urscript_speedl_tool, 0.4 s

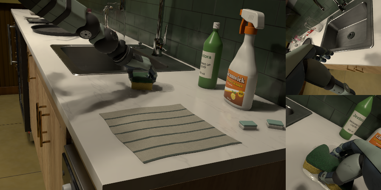R 17 282 952, 11 90 41, 96 -21 19, 38, tips 13 13 105, 17 64 105, 3 63 106, -11 67 102. L -352 35 926, 0 100 0, -35 0 -94, 81, tips 13 10 103, 18 -89 104, 3 -89 105, -11 -90 102. Camera 1212, 3 33 94, 100 -8 0

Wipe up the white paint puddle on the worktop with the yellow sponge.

speedl(in_tool([0.026, -0.056, -0.035, 0.00, 0.00, 0.00]), a=5) # right
rq_move(183) # right
set_thumb([0.000, 0.000, 0.000]) # right
set_index([0.000, 0.000, 0.000]) # right
set_middle([0.000, 0.000, 0.000]) # right
set_ring([0.000, 0.000, 0.000]) # right
speedl(in_tool([-0.001, 0.000, 0.000, 0.00, 0.00, 0.00]), a=5) # left
rq_move(0) # left
set_thumb([0.000, 0.000, 0.000]) # left
set_index([0.000, 0.000, 0.000]) # left
set_middle([0.000, 0.000, 0.000]) # left
set_ring([0.000, 0.000, 0.000]) # left
